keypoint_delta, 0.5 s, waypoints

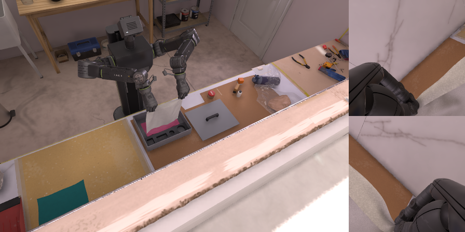R -52 945 684, 2 100 2, 53 0 -85, 0, tips 13 32 105, 18 40 105, 3 39 105, -10 38 102, -23 39 92. L 97 931 767, -3 100 -2, -44 0 90, 0, tips 13 -37 104, 18 -40 105, 6 -44 107, -11 -38 103, -23 -39 92. Base. Camera 1248, 6 83 56, 100 -7 0

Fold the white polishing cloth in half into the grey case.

R493534499502500500502500500t504533483i496483491m502491495r500500500l500500500 L496525494500501501499501501t504473485i497516493m498513493r500499500l500499500 B500500500
